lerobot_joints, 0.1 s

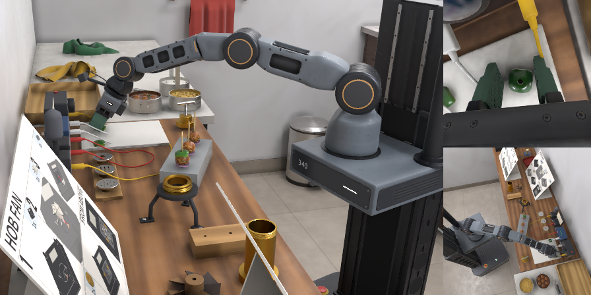R joints 48 69 42 16 40 152, 572 -514 32, 46 -25 -85, -49 -87 0, 41. Torso joints 485. Base. Camera 1089 912 576, -52 -77 -38, -84 55 3
{"j1.pos": 47.6, "j2.pos": 68.8, "j3.pos": 42.3, "j4.pos": 15.5, "j5.pos": 39.6, "j6.pos": 152.0, "grip.pos": 44, "t1.pos": 484.5, "forward.pos": 0.0, "left.pos": 0.0, "turn_left.pos": 0.0}

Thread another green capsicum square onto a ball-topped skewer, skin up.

{"j1.pos": 47.7, "j2.pos": 68.7, "j3.pos": 42.3, "j4.pos": 15.5, "j5.pos": 39.6, "j6.pos": 152.0, "grip.pos": 42, "t1.pos": 484.5, "forward.pos": 0.0, "left.pos": 0.0, "turn_left.pos": 0.0}
